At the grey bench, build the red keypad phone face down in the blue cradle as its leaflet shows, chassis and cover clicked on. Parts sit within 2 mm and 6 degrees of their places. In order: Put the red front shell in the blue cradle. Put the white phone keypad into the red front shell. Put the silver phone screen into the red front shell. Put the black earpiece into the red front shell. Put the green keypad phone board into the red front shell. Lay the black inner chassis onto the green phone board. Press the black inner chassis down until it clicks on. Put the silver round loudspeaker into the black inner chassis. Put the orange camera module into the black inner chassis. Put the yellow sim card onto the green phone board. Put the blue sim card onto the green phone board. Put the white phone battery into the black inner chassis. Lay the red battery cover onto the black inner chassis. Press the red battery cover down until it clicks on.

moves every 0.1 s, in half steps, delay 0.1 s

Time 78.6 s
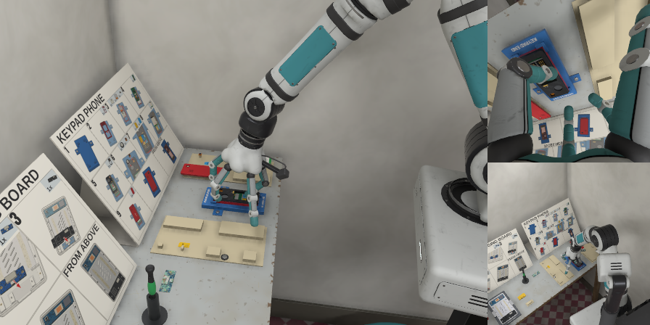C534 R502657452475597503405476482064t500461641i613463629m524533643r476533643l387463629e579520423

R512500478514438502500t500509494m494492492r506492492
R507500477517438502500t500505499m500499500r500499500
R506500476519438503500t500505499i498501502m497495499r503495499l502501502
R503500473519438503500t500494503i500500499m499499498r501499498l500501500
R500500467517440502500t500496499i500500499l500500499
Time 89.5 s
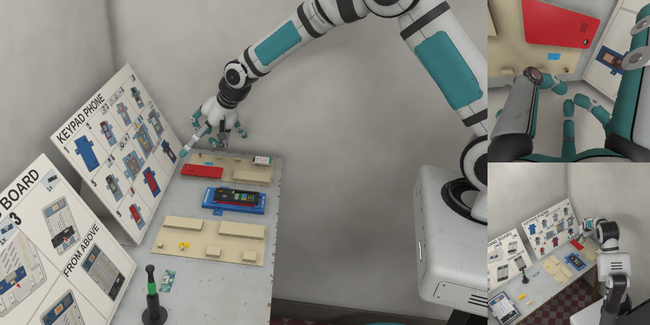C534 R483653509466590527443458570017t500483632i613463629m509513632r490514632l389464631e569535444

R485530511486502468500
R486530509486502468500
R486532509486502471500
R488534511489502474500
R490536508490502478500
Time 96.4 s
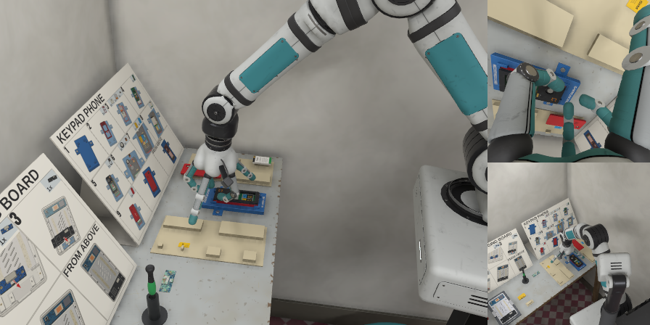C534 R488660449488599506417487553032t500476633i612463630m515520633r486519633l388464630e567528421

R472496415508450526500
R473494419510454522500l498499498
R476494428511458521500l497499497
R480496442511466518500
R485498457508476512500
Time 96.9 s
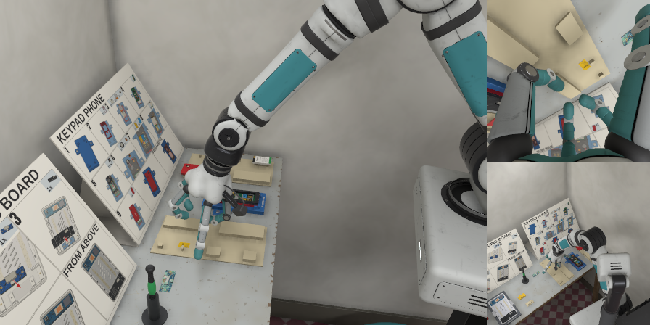C534 R479659427465593505407464511032t500476633i612463629m515520632r486519633l388464630e569525413

R495498476503486508500
R500498494
hold
hold
R499510499498502485500
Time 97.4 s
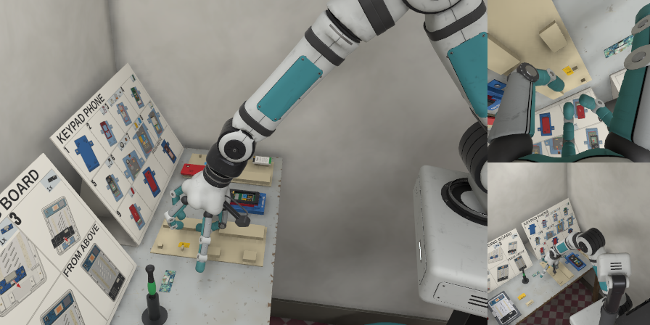C534 R478659423460591505409460502032t500476633i612463629m515520632r486519633l388464630e569524412

R493522496496502469500
R490526496495502463500
R490526496495502463500
R491530498494504465500
R493534499496504469500
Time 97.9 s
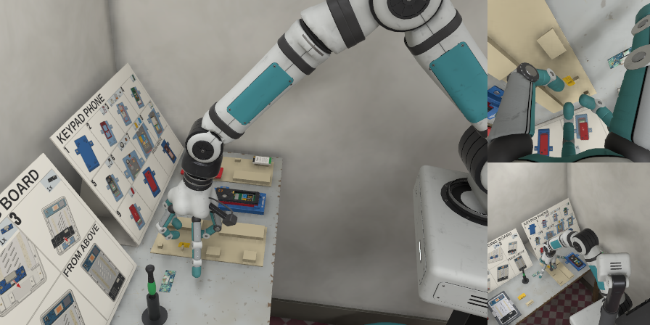C534 R476665422484599502401484504032t500476633i612463629m515520632r486519633l388464630e559533412

R496532499498502482500
R500524500498500493500
R503512500
hold
Rm499500500
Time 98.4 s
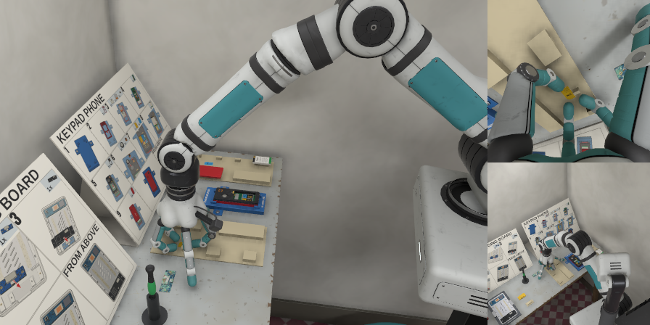C534 R475672421500600500400500506032t500476632i612463629m515519632r486519632l388464630e551542413

hold
Rt500501501m499499501r501499501l499500499
Rt500504500m497497500r503497500
Rt500504500m497496500
Rt500504500m497496500r503496500
Rt500504501m498496501
Rt500504501m498497501r502497501
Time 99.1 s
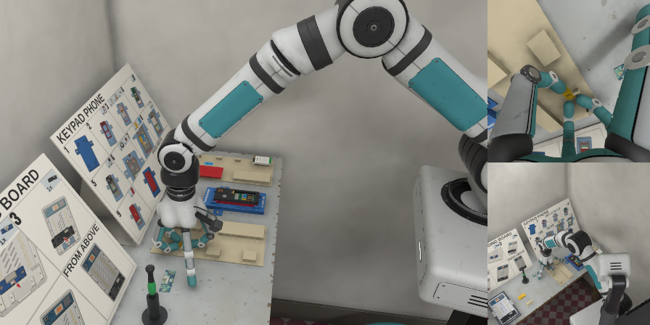C534 R475672421500600500400500506023t500481632i612463629m511516632r489516632l389464631e551542413

Rt500499500m500499500r500500501
Rt500501498i497501503m499499498r501499498l500500499
Ri496502504l501500501
Rt500503499i495502504m499498499r501498499l501500501
Ri495502505
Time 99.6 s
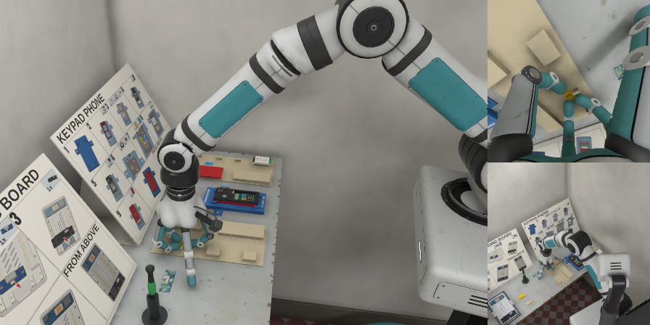C534 R475672421500600500400500506021t500482632i610464631m511515632r489515632l391465633e551542413

Ri496501504l501500500
hold
R503500503i501500499l501500501
R503488503l503501503
R506472505
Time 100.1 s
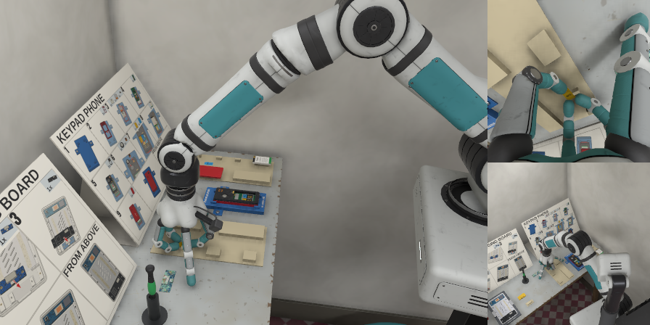C534 R475672421500600500400500506020t500482633i605466636m511515633r489515632l392465634e551542413

R519460517i499500501r502498499l500501500
R536458535
R555470555500502500500
R570484571i501500499m498498499l497499498
R578492578501502499500
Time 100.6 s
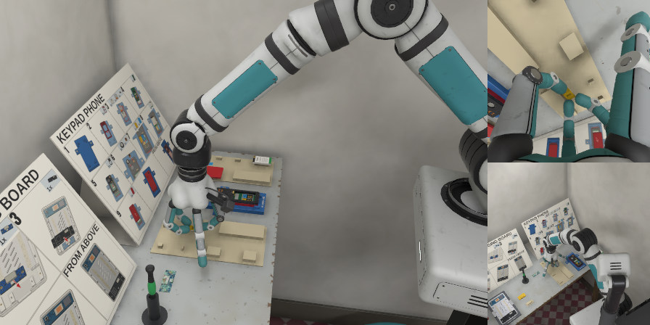C534 R482664428500600500400500507020t500482633i606465635m511515633r490515633l396467637e558534416

R578494578501504499500
R576494577
R575492573500502500500
R566492565500502500500
R554496554
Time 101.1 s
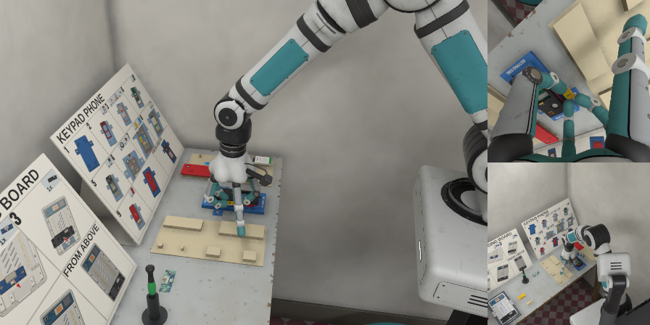C534 R505662451500600500400500509020t500482633i605466636m511515633r489515633l393466634e571525426

R536508535501502499500
R519516517
R507512507
hold
hold
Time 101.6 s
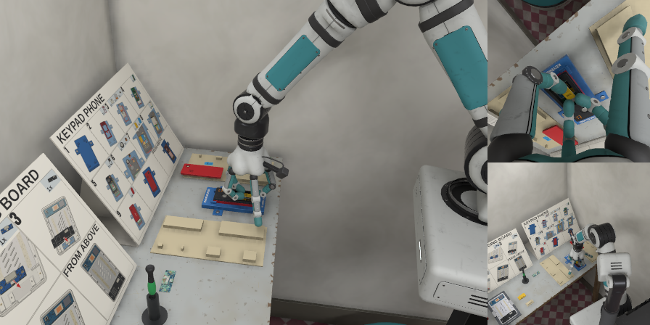C534 R511664458500600500401500510020t500482633i605466637m511515633r489515633l393466634e572526429

hold
R500504500
R499508499501502501500
R499508499
R501506499
hold
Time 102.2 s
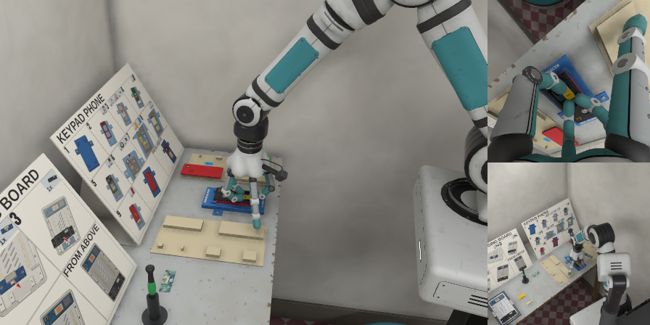C534 R511666458500600501401500511020t500482633i605466637m511515633r489515633l393466634e571527429

hold
hold
R503500503
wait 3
Rt500501499i502499499m499499499r501499499
Rt500500499i501500500m500499500r500499500
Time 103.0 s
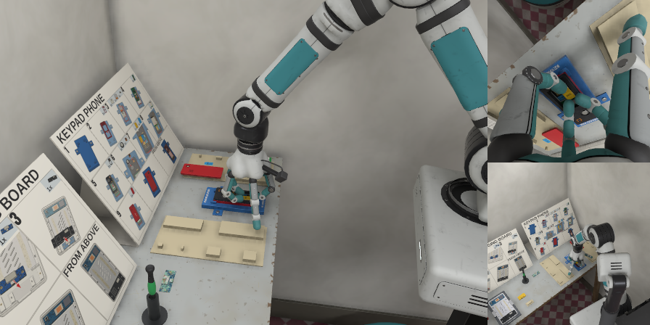C534 R511666458500600501401500511020t500482633i605466637m511515633r489515633l393466634e571527429

Rt500499500m500501500r500501500
Rt500499500m501501500r499501500
Rt500498500m501502500r499502500
R501500501
Rt500497500m503504501r498503500
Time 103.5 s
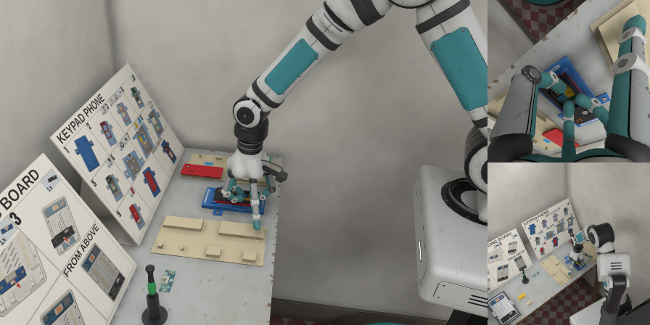C534 R511667458500600501401500511023t500480633i604467637m511515632r489516633l393466634e571527429

Rt500497501m503504501
R503500500t500497501m503504501
Rt500497501m502503501
R501496501499500501500t500496501m503504501r499501500
R497476503497498500500t500496501i505498496m503504501r499501500l497499498
R488458511494496500500t500498500m501501500l496498496
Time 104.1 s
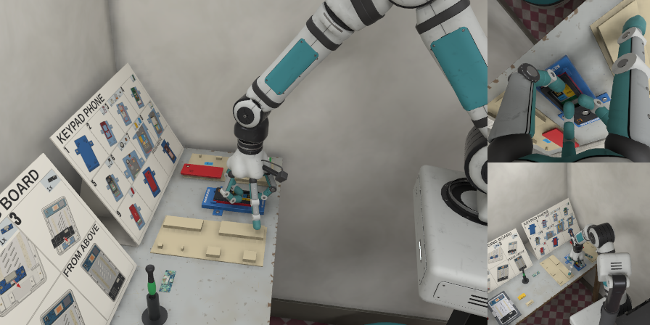C534 R511666458500600500401500511032t500475633i604467637m515520633r487519633l392466634e572526429

R460460529482488502500t500501500i507497494m499499500l496498496
R434474546471480506500i504498496
R422484556465476506500i504499496
R421484558465474509500t500501499i504499496l496499496
R425484553468476512500i504499496
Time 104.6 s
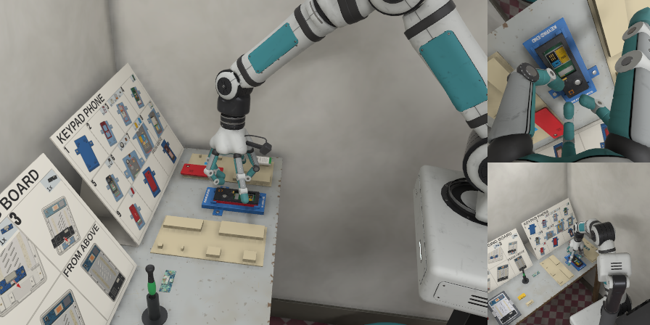C534 R498658467499598481400498497033t500476633i609464633m514520633r486519633l390464632e567533437

R433486547471480511500i503499498
R452500535478486510500
R470514521485492508500i503499497
R486520509493496505500
R496522502499500501500
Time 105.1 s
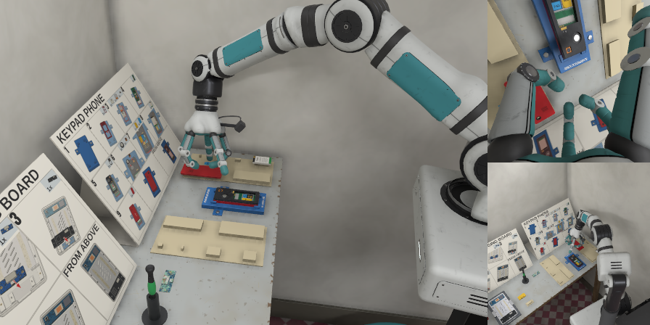C534 R481657477496590457402487482032t500476632i611464631m514520633r486519633l390464631e557554451

R497512500500514500500
R496504502500528500500l498499498
R499504504500534500500
R497502506499536501500l498498498
R498502509497536500500
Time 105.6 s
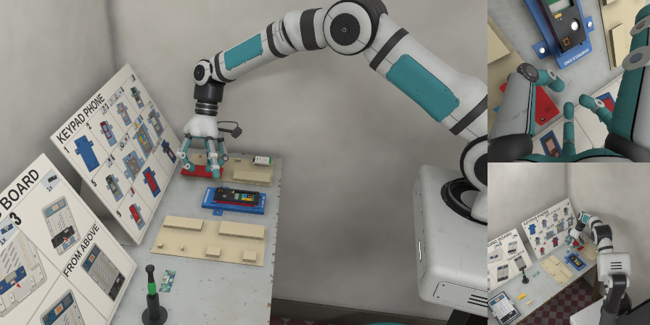C534 R479660478489590459401487498032t500476632i612464630m514520633r486519633l388465630e558554451

R499500510497536500500l498498497
R499500513499536501500l498498497
R501500514499536501500l501499500
R501500514499534501500l501499500
R501500517499534501500
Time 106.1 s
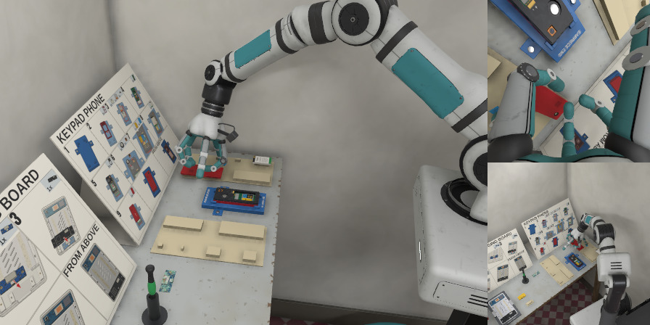C534 R478660482474590465407487534032t500476632i612464630m514520633r486519633l385462627e562548451

R502500518500534500500l501500501
R504500520497534500500l502500501
R505500518499530501500l504501503
R505496515499524501500t500501500m499498499r501499499l501500501
R506480508499514501500r501498499l499500500
